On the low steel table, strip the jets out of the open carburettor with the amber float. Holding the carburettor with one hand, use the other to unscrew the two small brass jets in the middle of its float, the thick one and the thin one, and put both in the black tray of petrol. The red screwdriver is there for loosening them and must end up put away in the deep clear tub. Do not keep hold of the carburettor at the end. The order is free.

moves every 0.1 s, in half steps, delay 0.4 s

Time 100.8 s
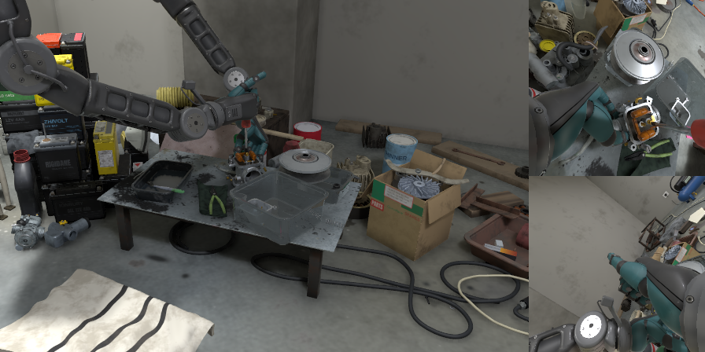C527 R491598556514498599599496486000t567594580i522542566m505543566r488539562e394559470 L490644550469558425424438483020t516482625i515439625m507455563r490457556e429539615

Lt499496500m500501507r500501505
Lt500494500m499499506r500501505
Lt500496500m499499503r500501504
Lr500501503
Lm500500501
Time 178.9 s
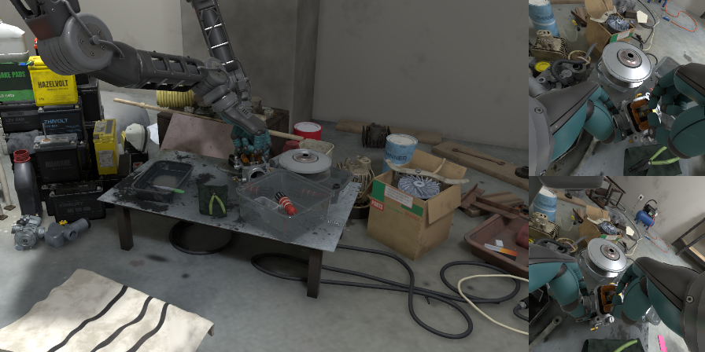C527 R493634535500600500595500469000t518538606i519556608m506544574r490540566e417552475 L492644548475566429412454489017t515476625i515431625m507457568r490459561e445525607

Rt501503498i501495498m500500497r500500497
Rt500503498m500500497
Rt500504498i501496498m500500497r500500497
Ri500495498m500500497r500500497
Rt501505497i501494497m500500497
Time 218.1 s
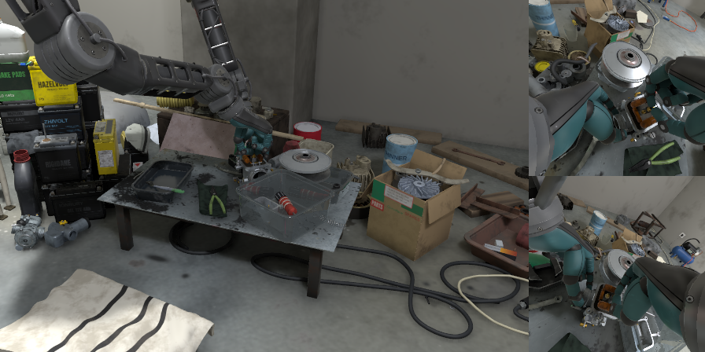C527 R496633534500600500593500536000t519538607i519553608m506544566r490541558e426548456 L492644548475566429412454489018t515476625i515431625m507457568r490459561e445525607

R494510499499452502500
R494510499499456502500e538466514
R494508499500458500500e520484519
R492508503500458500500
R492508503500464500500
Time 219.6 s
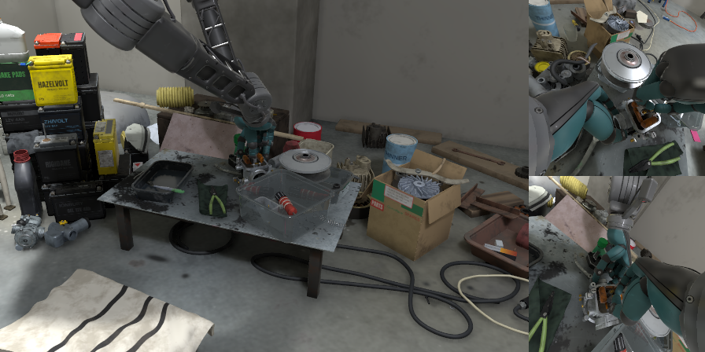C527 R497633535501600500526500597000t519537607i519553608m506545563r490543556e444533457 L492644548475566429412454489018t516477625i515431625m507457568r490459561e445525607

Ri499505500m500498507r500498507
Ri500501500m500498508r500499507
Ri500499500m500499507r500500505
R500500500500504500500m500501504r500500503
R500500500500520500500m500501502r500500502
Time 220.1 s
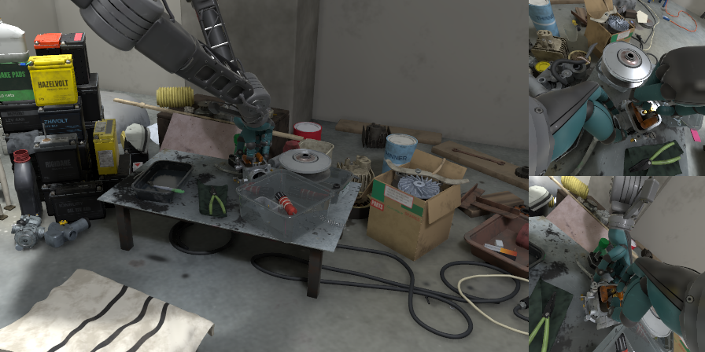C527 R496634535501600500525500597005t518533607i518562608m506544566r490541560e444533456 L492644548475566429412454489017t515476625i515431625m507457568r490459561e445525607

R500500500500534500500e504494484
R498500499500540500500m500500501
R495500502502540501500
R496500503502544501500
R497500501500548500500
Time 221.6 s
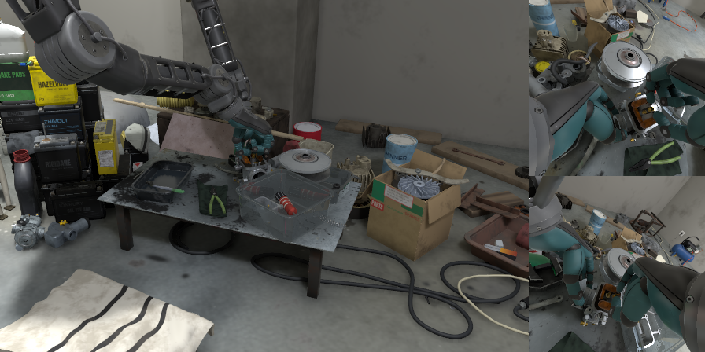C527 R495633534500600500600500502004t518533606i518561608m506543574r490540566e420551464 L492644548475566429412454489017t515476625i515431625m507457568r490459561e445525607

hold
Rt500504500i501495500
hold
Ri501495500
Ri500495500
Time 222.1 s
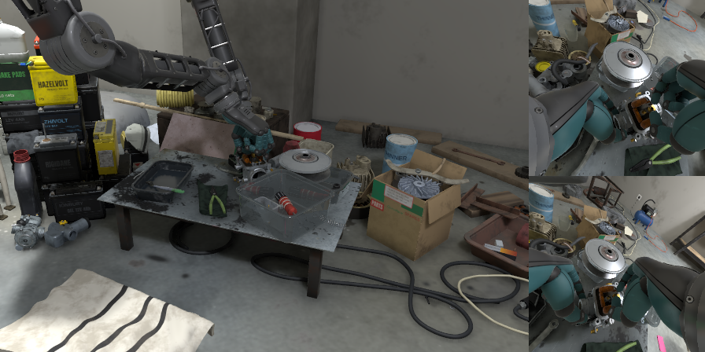C527 R495633534500600500595499468004t518533606i518561608m506543574r490540566e418551475 L492644548475566429412454489017t515476625i515431625m507457568r490459561e445525607

R500500500t499501500i500495500
Rt499502500i500495500
Rt500502500i500500499
Rt501501499i501497498
Rt501508495i502491494m500500498r500500498
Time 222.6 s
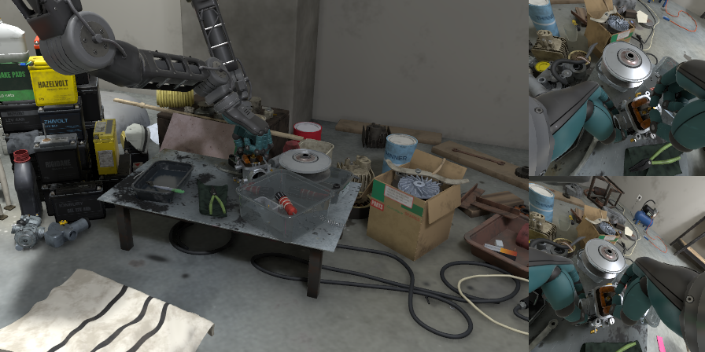C527 R495633534500600499595499468000t518537606i519554608m506543574r490540566e418551475 L492644548475566429412454489017t515476625i515431625m507457568r490459561e445525607

Rt502514490i503485490m500500497r500500497
R497502501t502518488i503483488m500500497
R495508502m500500497r500500497
R494510504502486501500m500500497r500500497e504500487
R494512504501454503500i504482487m500500497e511500452
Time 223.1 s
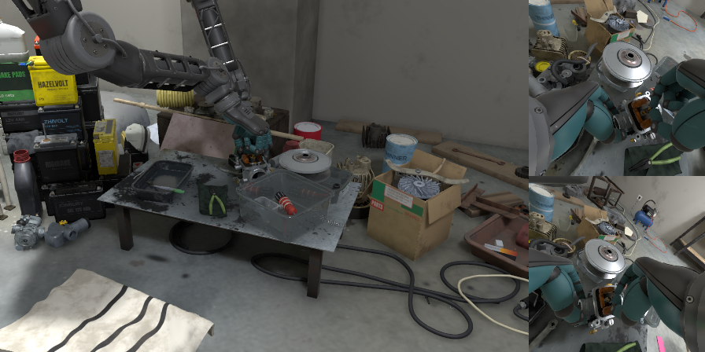C527 R495633534500600499595499468000t518538607i519553608m506543572r490540564e418551475 L492644548475566429412454489017t515476625i515431625m507457568r490459561e445525607

R494512499499424502500m500500497r500500497
R494512499499412502500
R494512499499408502500i504482488m500500497r500501497
R494512504499408502500e554464440
R494512504500422500500e559458458
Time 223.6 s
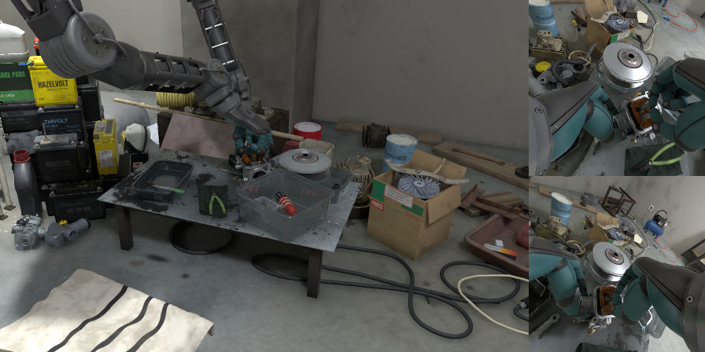C527 R495633535500600500600500497000t518538606i519553608m506543568r490540560e420551466 L492644548475566429412454489018t514477625i515431625m507457568r490459561e445525607

R493512501500458500500m500501498r500501499
R490512502501486503500
R487510503 Li501502500
hold
hold
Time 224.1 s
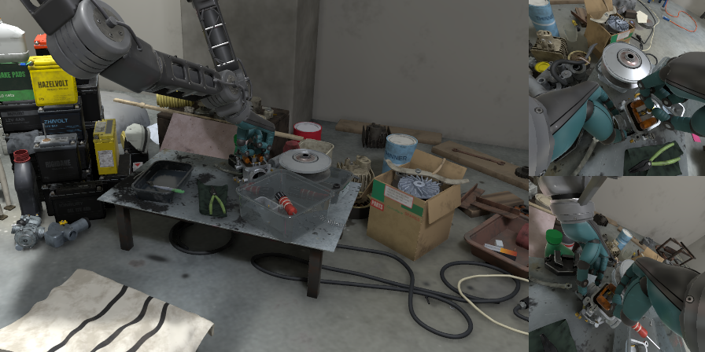C527 R497634534501600500580499560000t518538606i519553608m507544565r490542557e431544453 L493644548475566429412454489018t514477625i515432625m507457568r490459561e445525607

R490512502500480500500
R490512502499458502500 Li500502500
R493512501497450501500 Lt500495499m500500501
R493514501497452501500
R490512502499456502500e545460518 Lt501496499i500501500
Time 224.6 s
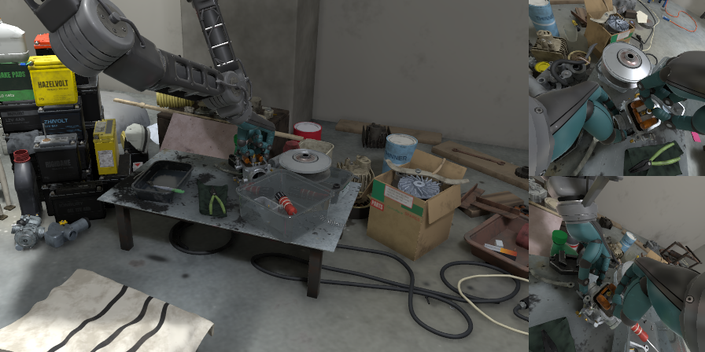C527 R496633535500600501576499565000t518538606i519553608m507544563r490542556e433542452 L492644548475566429412454489018t514477625i516432625m507457568r490459561e445525607

R489512499499460502500e528476520 Lm500500502r500501501
R488512501499462502500e512492521 Lt501497499i499500500r500501502
R490512502500462500500e498506521 Lt500496499i500501500
R489510504500472500500e491514518 Lt499495499i500502499
R487510503500486500500e492510512 Li501503499r500499499
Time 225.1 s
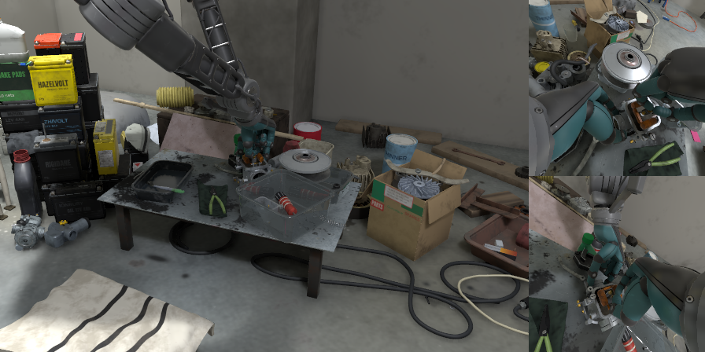C527 R497633535500600500544500590000t518537606i519553608m507544563r490542556e446531454 L492644548475566429412454489018t515477625i515431625m507457569r490459561e445525607

Re495506506 Lm500500499
Lt499495499r500499498
Li500503500m500500498
R491508500
R493504501i504484489m500501499r500501499
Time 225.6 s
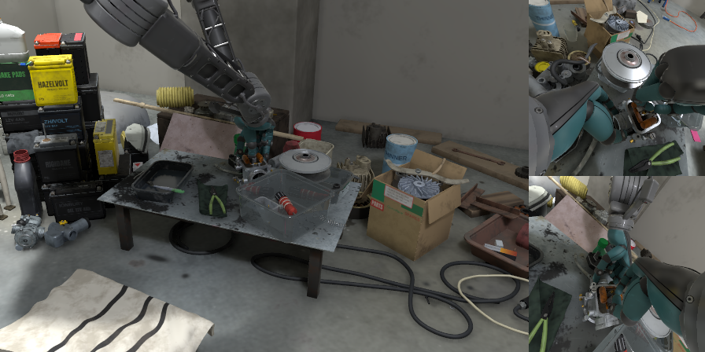C527 R497633535501600500526499597000t518537606i519553608m507544563r490542556e446532457 L492644548475566429412454489018t515477624i516431625m507457570r490459562e445525607

R496502500t501509495i502491495
Rt500499500i500500499m500499500r500499500
R498502499t500497500i500502500m500499501r500499501
Rt500495501i499505500
Rt500495500i499509500m500500503r500499503
Rt499498500i499507500m500500506r500499505
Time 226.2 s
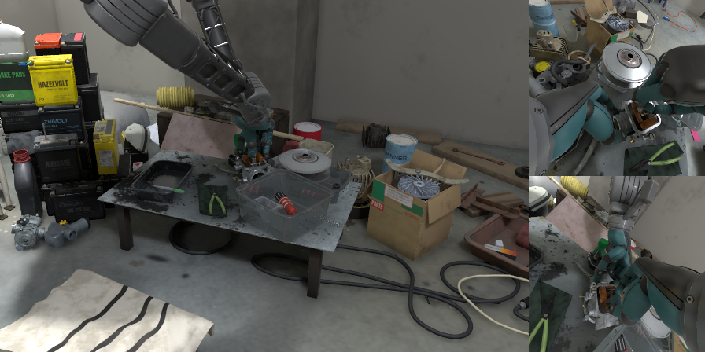C527 R496633535501600500525500597000t518537607i519553608m507545563r490543556e446531457 L492644548475566429412454489018t515477624i515431625m507457568r490458561e445525607

Rm500499507r500498506
Ri500501500m500500506r500499506
Ri500499500m500500505r500500505
R500500500500510500500m500500502
R499500497500524500500m500500502
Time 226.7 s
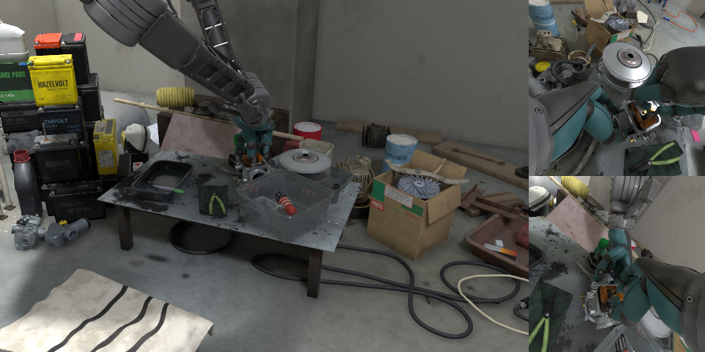C527 R496634535500600500525500597005t518533607i518561608m507544568r490541560e446532457 L492644548475566429412454489018t515477624i515431625m507457568r490458561e445525607

R499500497500532500500e506492483
R498500499500536500500
R495502502501536503500
R495500502502540501500
R497500501500546500500
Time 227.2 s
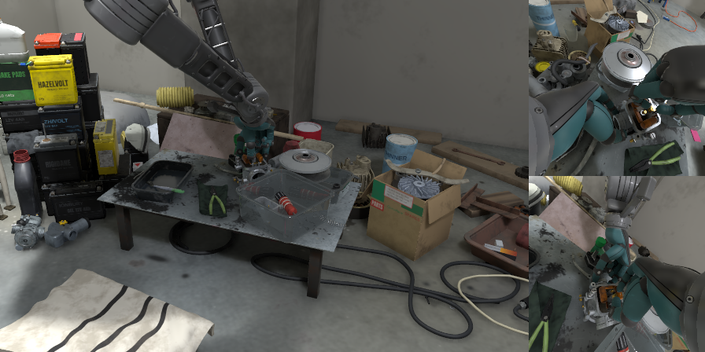C527 R496633535501600500536500593004t517533607i518561608m507543573r490541566e447530455 L492644548475566429412454489018t515477624i515431625m507457568r490458561e445525607

R500500500498550499500
R500500500499554497500
R500500500501568498500
R496502498501582498500e443544539
R496500500498588499500
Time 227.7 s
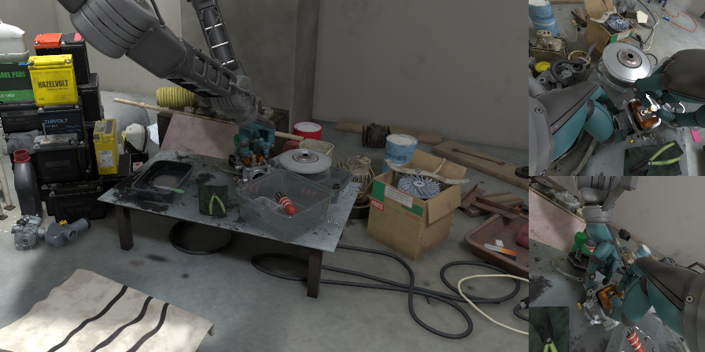C527 R496633535499600500567501574004t517533607i518561608m507543574r490541566e437539452 L492644548475566429412454489018t515477624i515431625m507457568r490458561e445525607

R499498502499590497500
R496500503499590497500e473516578
R495500502498580499500
R496498503498548499500
R497500501500518500500
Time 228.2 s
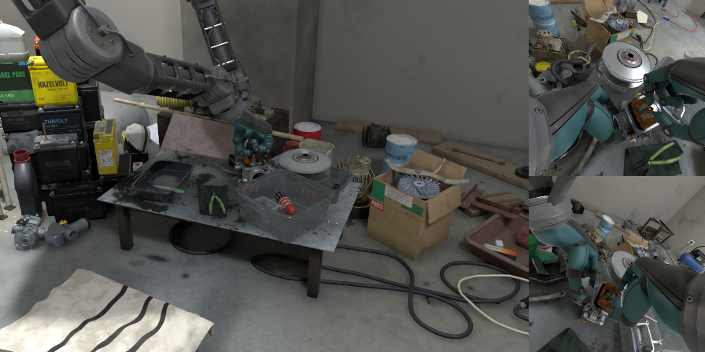C527 R495633534499600500599501514004t517533607i518561608m507543574r490541566e422550463 L492644548475566429412454489018t515477624i515431625m507457568r490458561e445525607

hold
R498500499t500504500i501495500
hold
Rt500504500i501495500
Ri500495500
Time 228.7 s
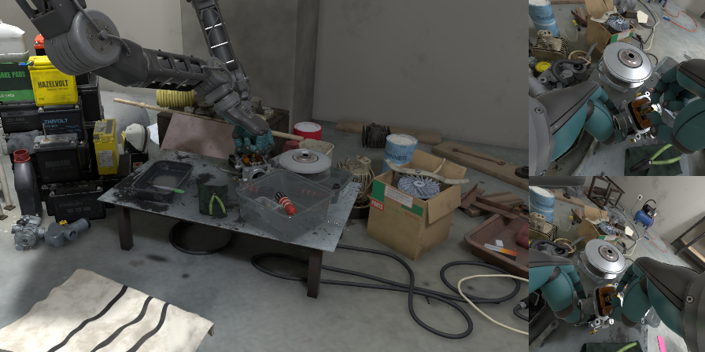C527 R495633534500600500595500467004t517533607i518561608m507543574r490541566e421551473 L492644548475566429412454489018t515477624i515431625m507457568r490458561e445525607

Ri500495500
Rt500502499
R497502501t500504499i500500499
R495508502t500503498i501495497
R492512503500492500500t501510494i502489493m500500498r500500497
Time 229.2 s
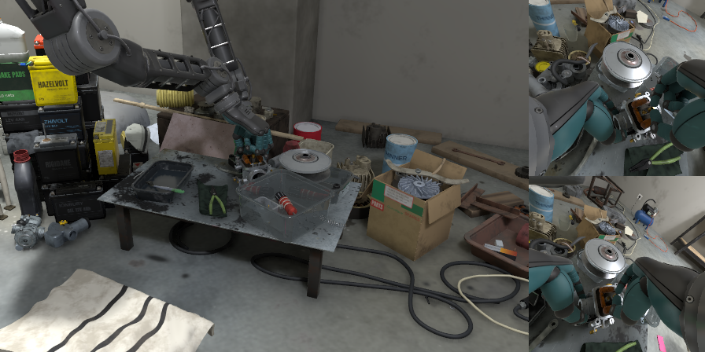C527 R495633534500600500595500468000t518537607i519554609m507543574r490541566e421550473 L492644548475566429412454489018t515477624i515431625m507457568r490458561e445525607

R494512504500460500500t503515489i504482488m500500497
R495510502499428502500t503517489i504482487m500500497r500500497
R495512497499412502500m500500497r500500497e525488423
R494512499499408502500m500500497e538476427
R495512502499408502500m500500497r500500497e550466440
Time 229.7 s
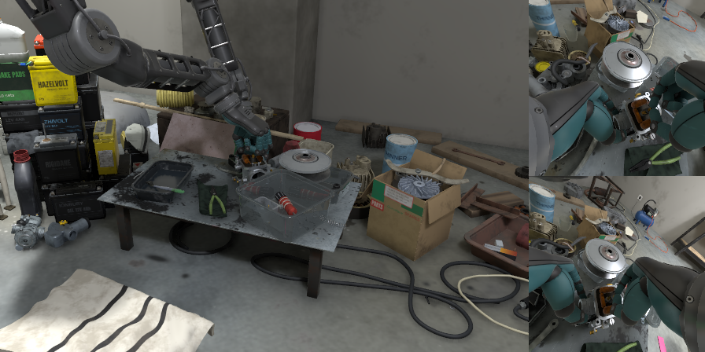C527 R495634535501600500596500473000t518538606i520554608m507544573r490541564e421551471 L492644548475566430412454489018t514477624i515431625m507457568r490458561e445525607

R494512504499412502500m500500497r500500497e562456457
R492512503500428500500e562452475
R490512502502442501500m500500497r500501497e557452493
R490512502501448503500
R490512502499454502500m500500497
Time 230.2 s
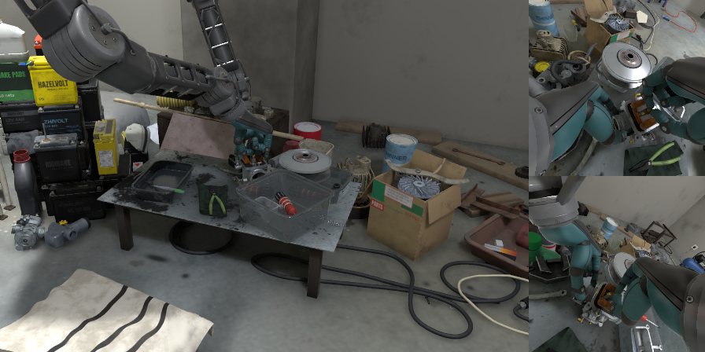C527 R496634535500600499587500549000t518538606i519554608m507544568r490541560e432543453 L492644548475566429412454489018t514477624i515432625m507457568r490458561e445525607

R490512502499462502500m500501498r500501499
R491512500499468502500e537464525
R491512500497472501500e514486521 Lt499494499
R490510502497472501500
R489510504499472502500
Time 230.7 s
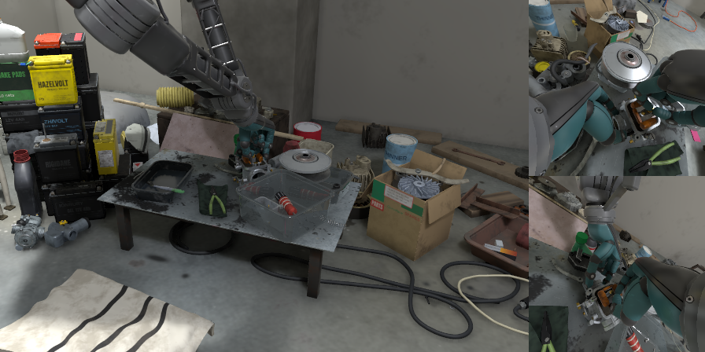C527 R496634535501600500553499585000t518538606i519554608m507544564r490542557e447529454 L492644548475566429412454489018t514478624i515432625m507457568r490458561e445525607

R490510502502474501500
R490510502500484500500
hold
hold
hold
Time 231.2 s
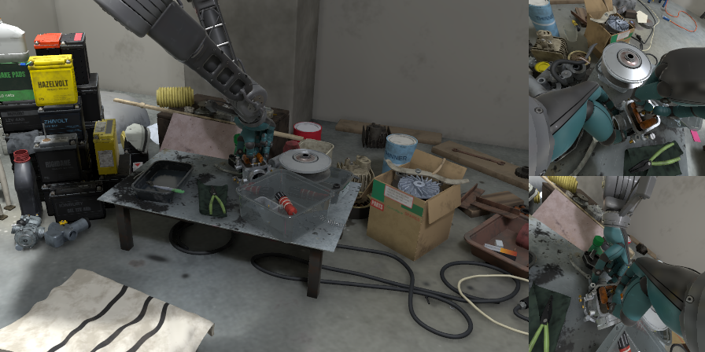C527 R496634535500600500530500595000t519538606i519554608m507545563r490542556e447530457 L492644548475566429412454489018t514477624i515432625m507457568r490458561e445525607

R493506501
R495502497t500513492i503486491r500501500
R496500498t500505498i501495498r500501500
R499500497t500499500i500501500r500499500
R501500498t500496500i500503500r500499500
Rt500494500i499505500
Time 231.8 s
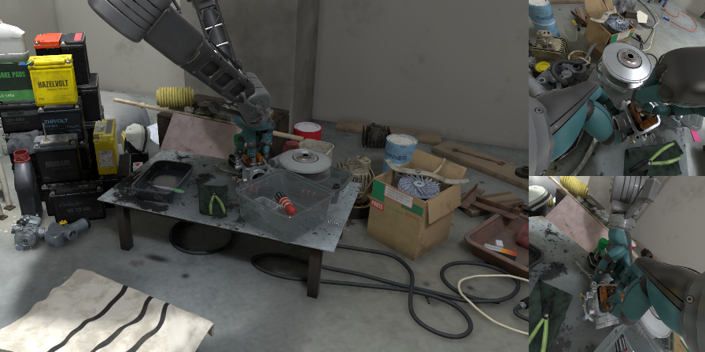C527 R496634535500600500526500597000t519538606i519553608m507545563r490543556e447530457 L492644548475566429412454489018t514477624i515432625m507457568r490458561e445525607

Rt500497500
Ri499505500m500499504r500499503
Rt499500500m500499507r500499505
Rm500498507r500499505
R500500500500502500500m499500506r500499506
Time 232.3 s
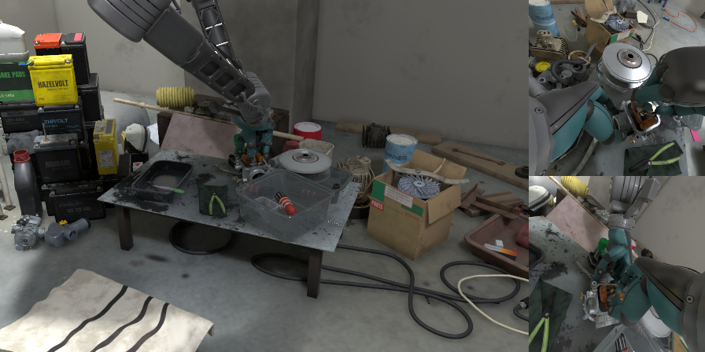C527 R496634535500600500526500597003t519533606i518558608m507545563r490542556e447530457 L492644548475566429412454489018t514477624i515431625m507457568r490458561e445525607

R500500500500512500500m499500504r500499505
R498500499500522500500
R499500497500528500500m500501502r500500502e513482491
R499500497500530500500
R496500500502530501500t499500500
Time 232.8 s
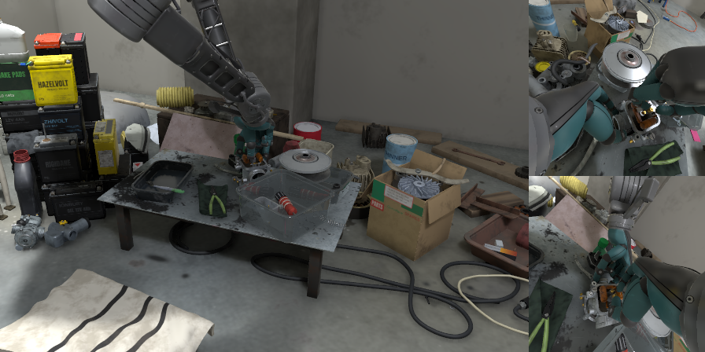C527 R496634535500600500529500596004t518533606i518561608m506543572r490540564e448529457 L492644548475566429412454489018t514477624i515431625m507457568r490458561e445525607

R496500503502530501500m500500501
R497502501500538500500
R498500499500546500500
R500500496500550500500
R501500498499558497500e443550507
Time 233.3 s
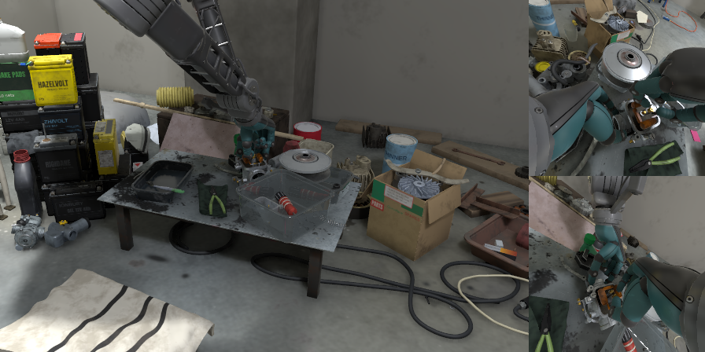C527 R496633535500600500553500585005t517533606i518562608m506544574r490540566e447529454 L492644548475566429412454489018t514477624i515431625m507457568r490458561e445525607

R500500500499572497500
R497500501501584498500
R496500500500588500500e447538557
R496500500498590499500
R497498501499590497500
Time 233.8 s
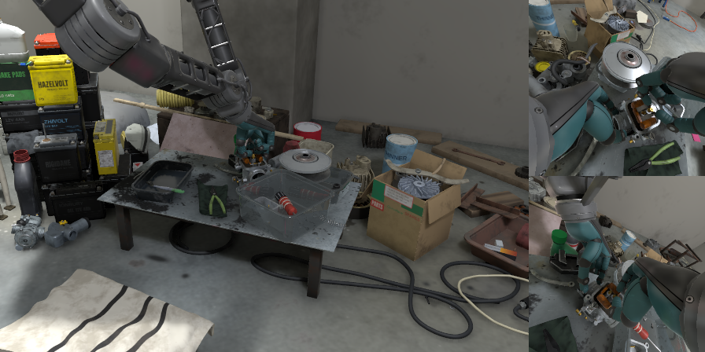C527 R496633535500600500588500548004t517533606i518562608m506543574r490540566e432544454 L492644548475566429412454489018t514477624i515431625m507457568r490458561e445524607

R496500503499572497500
R496500503498538499500
R497500501
hold
Rt501504501i501495500
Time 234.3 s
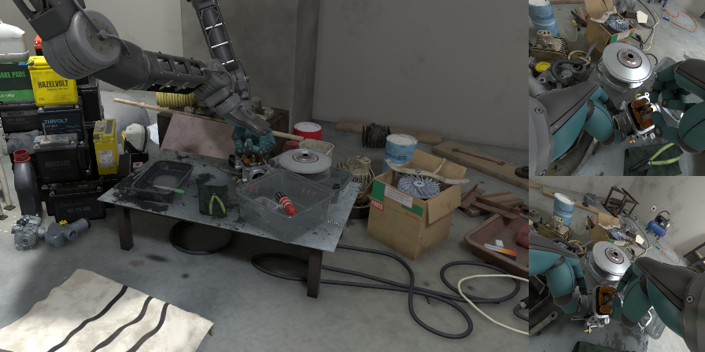C527 R495633534500600501596500473004t517533606i518562608m506543574r490540566e421550471 L492644548475566429412454489018t515477624i515431625m507457568r490458561e445525607

hold
Rt500504500i501494499
Ri501494500
Ri500495500
Rt500501500i500496500
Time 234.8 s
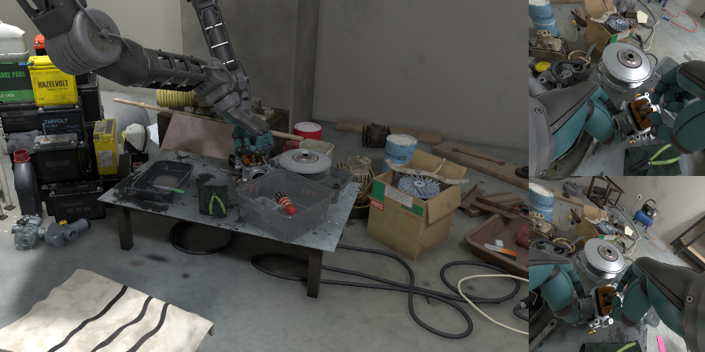C527 R495633534500600500595500468000t518536607i519558608m506543574r490540566e421550473 L492644548475566429412454489018t515477624i515431625m507457568r490458561e445524607

Rt500499500i500500499
Rt501504497i502494496m500500499r500500499
Rt502511493i503488492m500500497r500500497
Rt502516489i503483488
R497502501m500500497r500500497
R495508502t503518488i504482487m500500497r500500497
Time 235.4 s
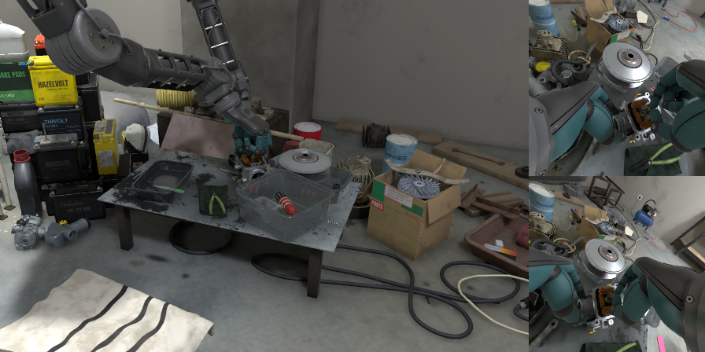C527 R495633534500600500595500468000t518537606i520553608m506543574r490540566e421550473 L492644548475566429412454489018t514477624i515431625m507457568r490458561e445525607

R492512503500484500500m500500497e505500485
R492512503499450502500m500500497r500500497e511498450
R494514499499422502500e518494428
R494514499499410502500m500500497r500501497e526486426
R493514501499408502500e536474435
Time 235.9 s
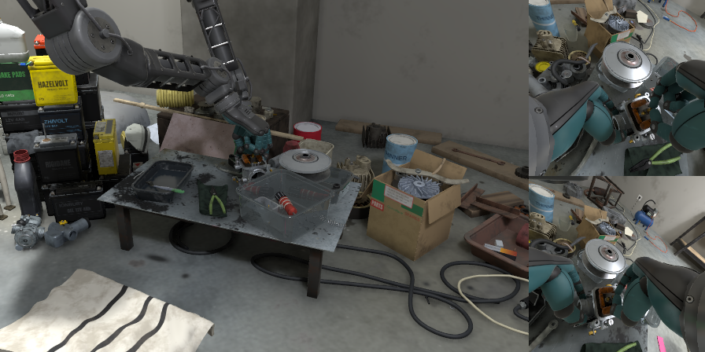C527 R495633535501600500596499472000t518537606i519553608m506544569r490540561e422550472 L492644548475566429412454489018t514477624i515431625m507457568r490458561e445525607

R492514503499408502500m500500497r500501498e552462450
R491512505501416503500e560452465 Lt500495499
R490512502501432503500t502518489m500501498r500501499e560452483
R490514502499444502500e556452499 Lt501494500
R488514501499450502500e561446512
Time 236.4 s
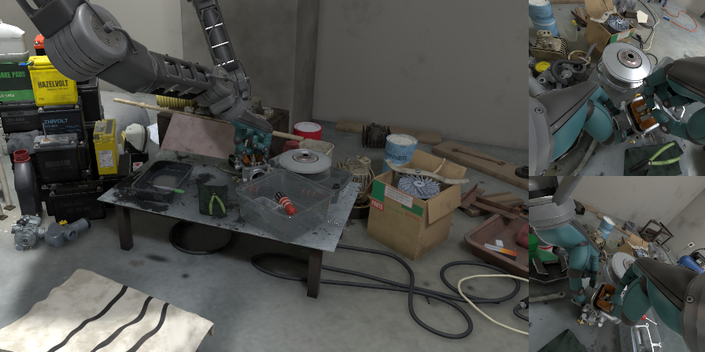C527 R496634535501600499588500547000t518537606i519553608m506544565r490541557e431544455 L492644548475566429412454489018t514478624i515432625m507457568r490458561e445524607

R488514501499458502500
R489514499499468502500
R487512500499474502500e533464528 Lt500495499i500501500
R487512498499476502500e517482524 Lt500496499m500500501r500501501
R489512499497476501500e499502515 Li500500499m500500502
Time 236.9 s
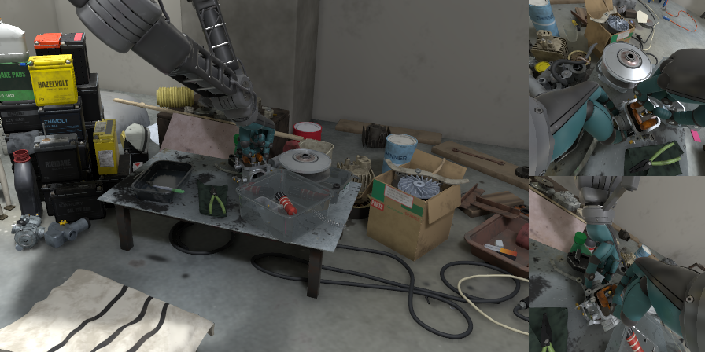C527 R496633535501600500554500584000t518537606i519553608m506545563r490542556e446530454 L492644548475566429412454489019t514478625i515432625m507457568r490458561e445525607

R489512499498476499500e484522505 Li500500499r500501502
R489512499500476500500e475534501 Lt500497500m499500502
R489512499499478502500e476532504 Lt499494499i500502500
Lt500494499i500503500m500499500
Lm500499499r500499499
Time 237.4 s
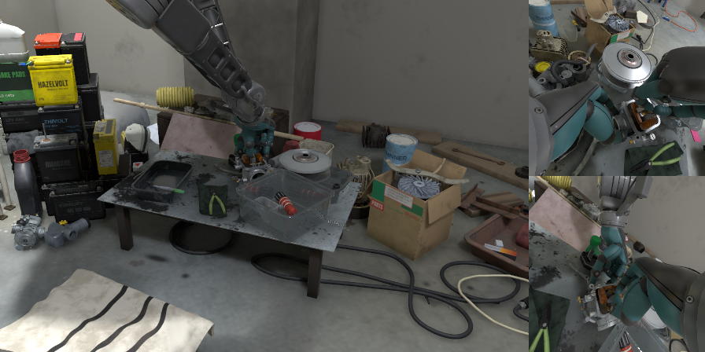C527 R496633536501600500535500594000t518537606i519553608m506545563r490542556e450526457 L492644548475566429412454489019t515478624i515432625m507457570r490459562e445525607

R490512497500498500500 Lm500499498r500499498
hold
hold
R493508496
R496504496t501514492i503486491m500500499r500501499
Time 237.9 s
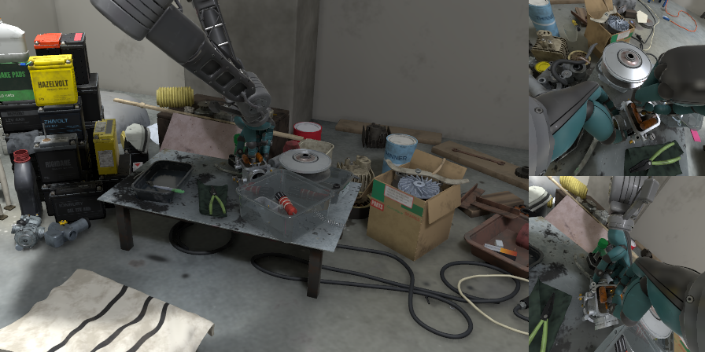C527 R496633536500600500526500597000t518537606i519553608m506545563r490542556e448530457 L492644548475566429412454489019t515478624i515432625m506456569r490459562e445525607

R496502496t500505497i501495497m500500499r500501500
R497500496t500499500i500501500m500500501r500499500
Rt500496500i500503500m500500501r500499501
Rt500494500i499505500
Rt500496500i499508499m500499505r500499504
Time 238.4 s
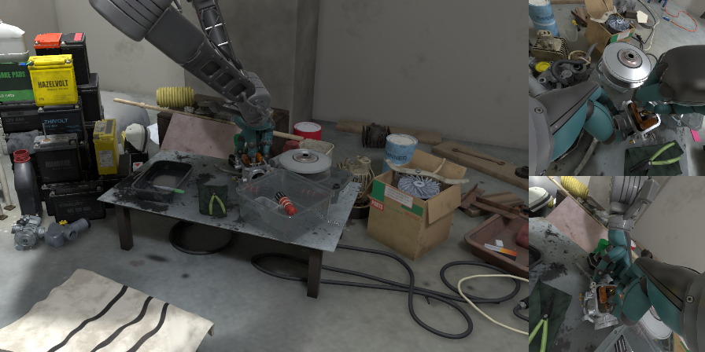C527 R496633536500600500525500597000t518537606i519553608m506545563r490543556e448530457 L492644548475566429412454489018t515477624i515432625m506456569r490459561e445525607

Ri499506500m500499507r500499505
R500500500m500499507r500498506
Rt499501500m500500505r500499506
R499500502500502500500m500500502
R499500502500508500500m500500502
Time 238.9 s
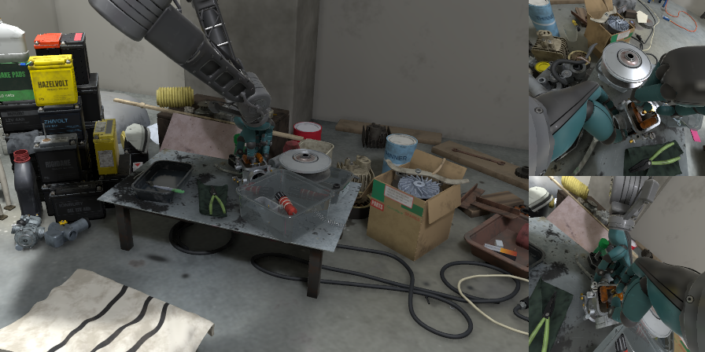C527 R496633535500600500525500597005t518533606i518560607m506544568r490541560e448529457 L492644548475566429412454489018t516477624i515431625m506456569r490459561e445525607

R500500500500516500500m500500502e517478502
R500500500500520500500
R500500500500520500500
R497502501500520500500e521474508 Lt498496499i501504499
R496502500499518502500
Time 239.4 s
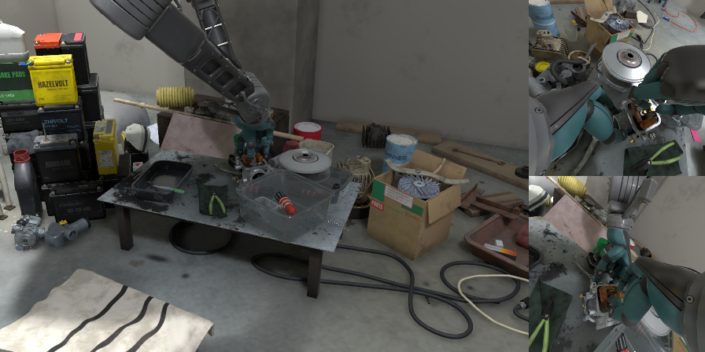C527 R496633535500600500531500595004t517533606i518561608m507543573r490540565e449527457 L492644548475566429412454489018t516476624i515431625m506456569r490459561e445525607

R495500502501520503500e499502493
R497500501502520501500
R499500502500522500500
R497502501500534500500
R500500500501546498500
